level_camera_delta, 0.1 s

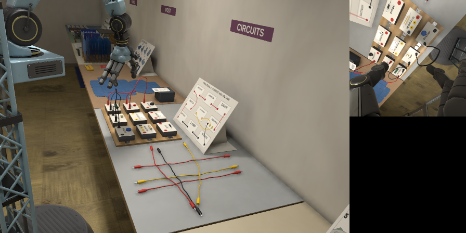R -221 419 1429, 5 99 16, -61 16 -78, 99, tips 0 -62 176, 30 125 157, 0 60 178, -30 125 157. Base. Camera 712, 3 39 92, 100 -8 0

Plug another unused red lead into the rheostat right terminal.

R505506491502487502485t500509500i500500500m500492500r500499500 B500500500
